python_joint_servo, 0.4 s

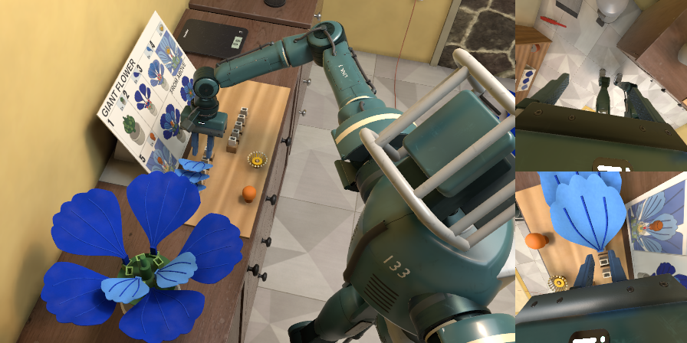R joints 77 94 -99 91 103 -64 -74, 343 -538 97, 10 19 -98, 91 -42 1, 26. L joints 105 56 -90 113 -78 98 -122, 407 235 298, 0 0 -100, 0 -100 0, 110. Torso joints 438. Base. Camera 467 447 1242, -17 -61 -78, -98 21 5
right.servo_j([1.346, 1.648, -1.722, 1.590, 1.798, -1.114, -1.288])
right.gripper.move(0.026)
left.servo_j([1.829, 0.982, -1.574, 1.978, -1.355, 1.706, -2.131])
left.gripper.move(0.110)
torso.move(0.438)
base.move(0.000, 0.000, 0.000)

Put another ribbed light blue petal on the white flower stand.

right.servo_j([1.315, 1.618, -1.747, 1.560, 1.811, -1.071, -1.291])
